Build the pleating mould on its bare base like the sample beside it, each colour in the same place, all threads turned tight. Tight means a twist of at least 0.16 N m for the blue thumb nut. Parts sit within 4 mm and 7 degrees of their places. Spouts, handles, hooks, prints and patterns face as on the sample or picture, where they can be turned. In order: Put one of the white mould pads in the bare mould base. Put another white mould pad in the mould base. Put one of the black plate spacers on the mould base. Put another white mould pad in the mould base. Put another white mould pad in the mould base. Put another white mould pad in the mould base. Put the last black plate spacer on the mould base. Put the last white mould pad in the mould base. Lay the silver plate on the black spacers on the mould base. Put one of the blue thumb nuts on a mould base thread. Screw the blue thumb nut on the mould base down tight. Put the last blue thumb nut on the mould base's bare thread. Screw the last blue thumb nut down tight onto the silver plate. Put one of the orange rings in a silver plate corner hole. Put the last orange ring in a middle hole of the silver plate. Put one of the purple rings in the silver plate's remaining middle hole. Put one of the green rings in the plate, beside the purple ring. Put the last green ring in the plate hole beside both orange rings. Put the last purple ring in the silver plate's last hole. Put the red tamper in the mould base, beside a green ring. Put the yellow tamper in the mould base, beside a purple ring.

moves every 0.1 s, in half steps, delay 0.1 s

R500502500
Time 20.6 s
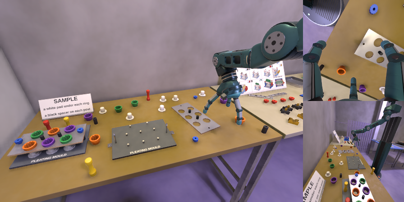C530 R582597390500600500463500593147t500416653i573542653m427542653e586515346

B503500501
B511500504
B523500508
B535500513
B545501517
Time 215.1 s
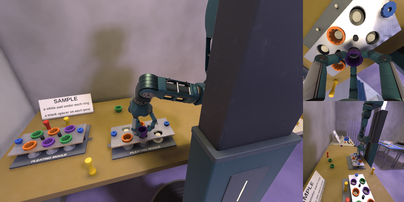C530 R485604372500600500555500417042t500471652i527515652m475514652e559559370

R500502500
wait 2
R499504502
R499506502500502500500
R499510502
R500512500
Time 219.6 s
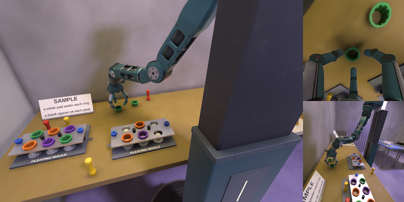C530 R442614446501600499559499419061t500461652i534520653m466520653e505545395

R501504498501500502500
hold
hold
hold
R498512499t500505500i495497500m505497500
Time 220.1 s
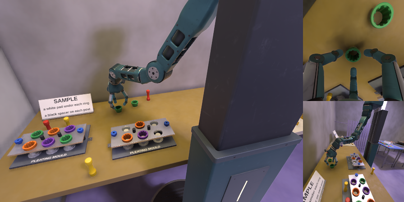C530 R442614446500600500559500419061t500461652i534520653m466520653e506546394

R498524499
R500530500t500505500m505497500
R499528502t500505500i495497500m505497500
R499518502t500505500i495497500m505497500
Rt500505500i495497500m505497500
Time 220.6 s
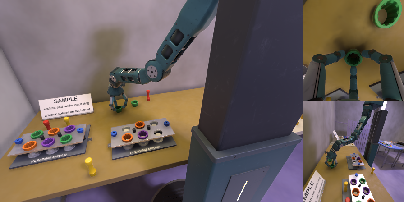C530 R441619446500600500559500419048t500468652i528516653m472516653e505545395

Rt500501500i498499499m502499499
Rt500505498i492496497m508495497
Rt500511496i486492494m514492494
R500504500t500514495i483490492m518490492
Ri483490493
hold
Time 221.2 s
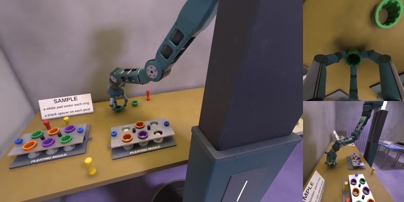C530 R442620446500600500559500419043t500470652i526515652m474515652e504545395

hold
R500498500i484491493
R503490497
R512472487500502500500
R523454473500504500500
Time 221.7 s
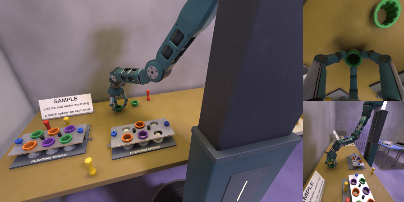C530 R442618445500600500559500419042t500470652i526515652m474515652e505545395

R539436455500506500500
R555428437498508499500
R571428419498512499500
R585434405499514498500
R593452394499514498500
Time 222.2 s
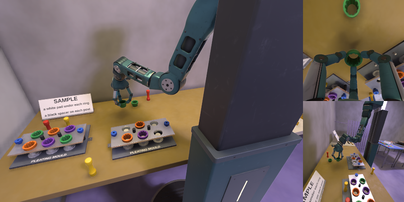C530 R455601430499600500553501415042t500470652i526515652m474515652e518554383

R596472391499516498500
R596490391499516498500
R596498391499516498500
R596504391498516499500
R596506391498516499500
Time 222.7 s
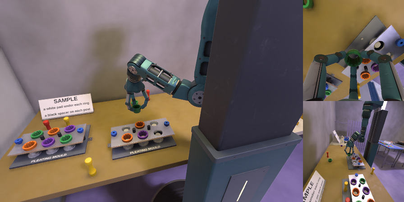C530 R482595400500600500540501408042t500470652i526515652m475515652e549560366

R592512396498514499500
R583520404499514498500
R569532425499512498500
R548542446498508499500
R528540469498504499500
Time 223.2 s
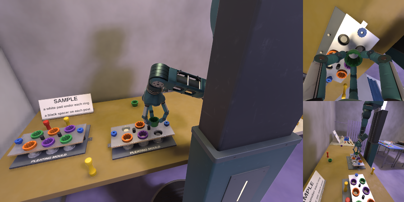C530 R501600378500600500529500404042t500470652i526515652m475515652e570556371

R513530485
R504518495
hold
hold
hold
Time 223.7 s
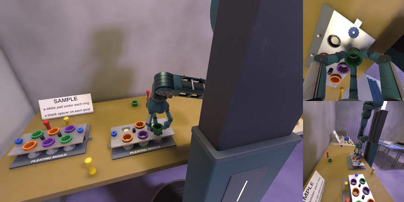C530 R503604377500600500529500404042t500470652i526515652m475515652e572555373

hold
R498502499
R499506498
R499510498
R501512498
R500514500
R500514500
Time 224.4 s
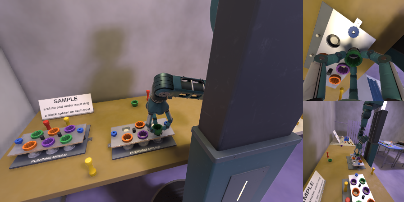C530 R503605376500600500529500404042t500470652i526515652m475515652e572555373

R500514500
R500516500m515491493
R498516499
R498514499
R498514499
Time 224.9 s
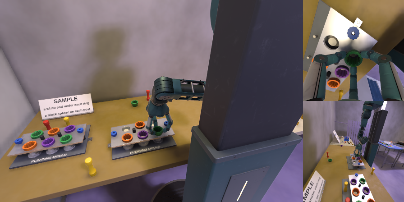C530 R503609376500600500529500404042t500470652i526515652m475515652e572555373

R500512500
hold
R498504499
hold
hold
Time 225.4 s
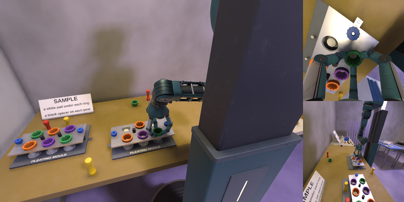C530 R503611376500600500529500404042t500470652i526515652m475515652e572555373

R498500499t500508498i491494497m509494497
Rt500501500i498499500m502499500
R498500499t500499500i501500500m499500500
Rt500499500i501501500m499501500
Rt500498499i501501499m498501499
Rt500497500i501501500m498501500
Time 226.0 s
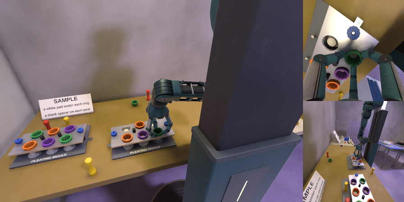C530 R503610376500600500529500404047t500468652i528516652m473516652e572555373

Rt500493500i506503500m494504500
R500498500
R500494500m495503500
R499480502
R498462508
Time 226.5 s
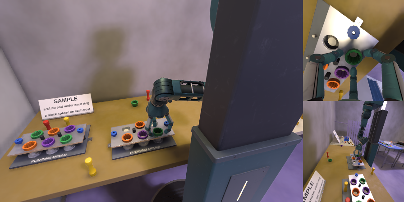C530 R503608376500600500529500404061t500461652i534519652m467519652e572555373

R491456524
R482464547
R467478574
R457490600
R449498618
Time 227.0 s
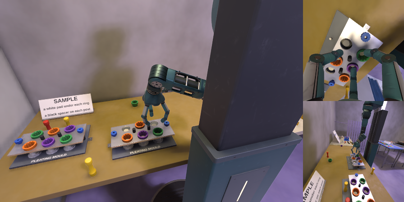C530 R497600390500600499529499404061t500461652i534520652m466519652e565557364

R446502630
R442504635
R442506635
R443510633502502501500
R443520633
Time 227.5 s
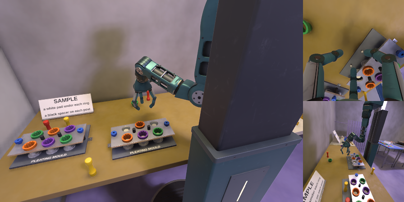C530 R483601424500600499528499404061t500461652i534520652m466519652e540560371

R443532631
R443544631
R447550620
R454548603
R465540573
